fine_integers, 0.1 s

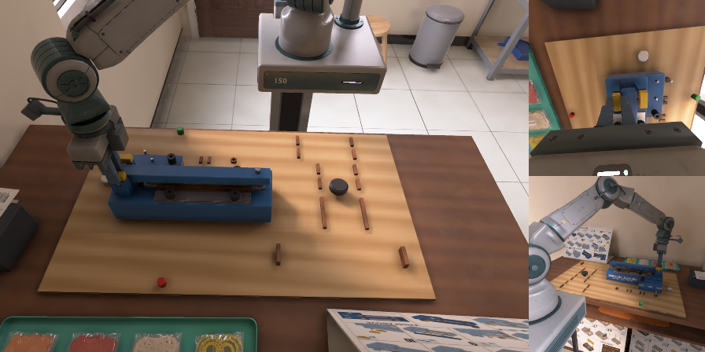R 561 -395 135, 0 0 -100, -100 1 0, 13. Base. Camera 978 -125 646, -63 2 -77, 0 100 3
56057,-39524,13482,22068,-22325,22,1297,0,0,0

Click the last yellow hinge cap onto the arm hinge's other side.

56074,-39509,13273,22066,-22320,49,596,0,0,0
